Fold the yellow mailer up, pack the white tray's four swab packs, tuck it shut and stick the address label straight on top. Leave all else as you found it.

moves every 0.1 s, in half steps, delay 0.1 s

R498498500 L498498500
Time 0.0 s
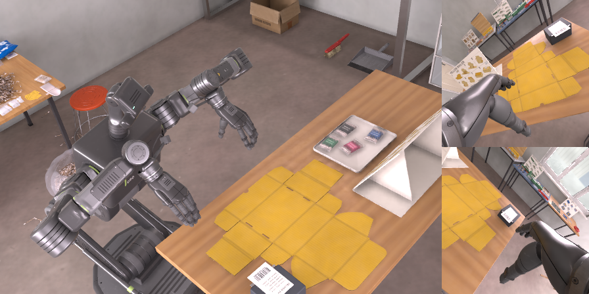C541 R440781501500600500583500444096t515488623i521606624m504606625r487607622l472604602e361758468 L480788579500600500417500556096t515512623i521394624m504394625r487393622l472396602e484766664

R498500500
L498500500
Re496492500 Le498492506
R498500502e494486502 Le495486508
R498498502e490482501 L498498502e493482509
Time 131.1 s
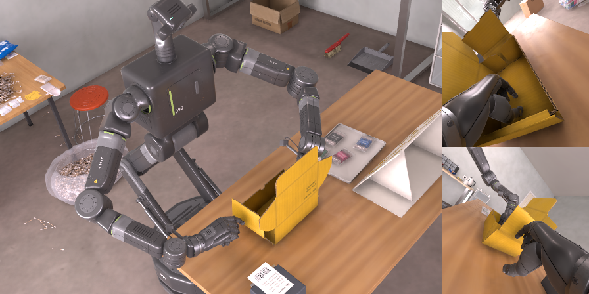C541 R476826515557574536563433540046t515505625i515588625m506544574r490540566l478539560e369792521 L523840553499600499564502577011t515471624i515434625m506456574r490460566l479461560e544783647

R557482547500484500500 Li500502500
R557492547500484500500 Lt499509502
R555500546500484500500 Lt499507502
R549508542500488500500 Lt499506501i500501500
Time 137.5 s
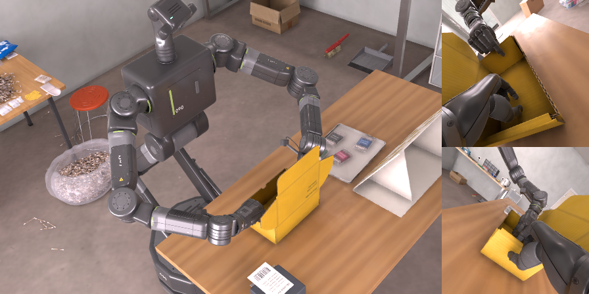C541 R493828528528590534557456569003t517534623i516558624m506545564r490543557l478541552e396788516 L524840554499600499564502577006t515468624i515437625m506456574r490460566l479461560e544783647

R504506506491500507500t502527488i505474487m500500499l500500499
R506508506483500515500t501521492i504480491r500501499 Lt501509502
R507514509476500518500t501517494i503483493m500500499 Lt501510502i499496500
R507518509476500518500t500514495i502486495 Lt502510502
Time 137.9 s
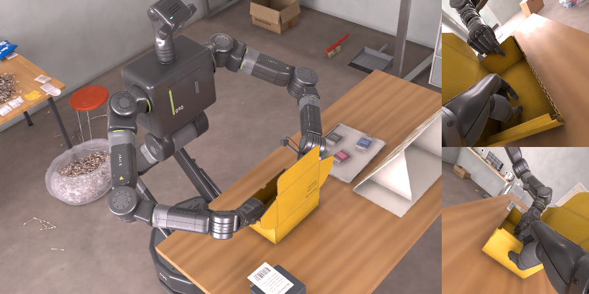C541 R493829529522594526560466573002t517534623i516557623m506545563r490543556l478542551e397786515 L523840554499600499564502577006t515468624i515437625m506456574r490460566l479461560e544783647

R507522511481500517500t500512496i502489496
R507526511485500515500t499511497i501491497 Lt502511502
R509528511t499510497 Li500501500
R509530511502500502500i501494498 Li500502500
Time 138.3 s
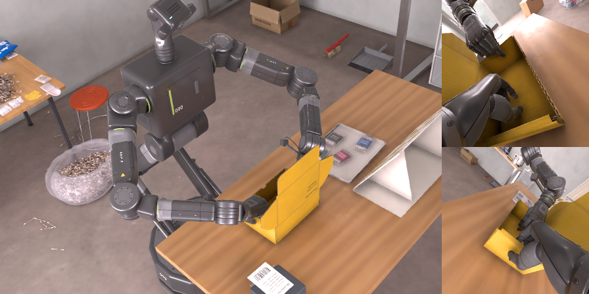C541 R494830529512598512563483576000t517534623i517554623m506545560r490543556l478542551e400781514 L523840553499600499564502577009t514469624i515434625m506456574r490460566l479461560e544783647

Rt499510497
R501528508504498500500i500496499
Li500501500
Rt499510498 Lt503507501
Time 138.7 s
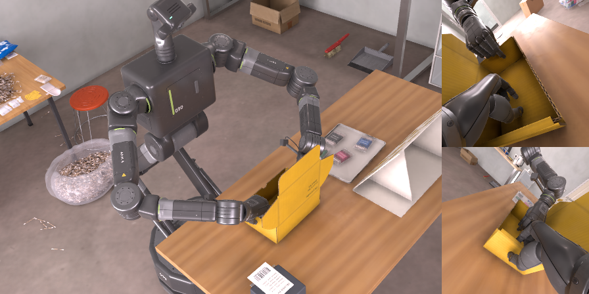C541 R494830529514598514563481576002t517532623i517553623m506546560r490543556l478542551e400782514 L523840554499600499564501577010t515471625i515436626m506456574r490460566l479461560e544783647

Ri500497499
hold
hold
Rt499507498i500498499m500500502 Lt503506502
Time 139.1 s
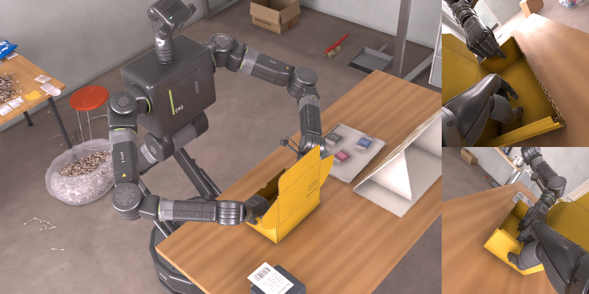C541 R495830529513598514562481576003t517531624i517552623m506546560r490543556l478542551e401782514 L523840554499600499564501577010t515471624i515436626m506456574r490460566l479461560e544783647

R501526508t500501500i500499500m500500501
Rt500499500i500501500
R500524506t500499500i500502500m500500501
R496512502500500506500t500500499i500503500e500494496 Lt502506501
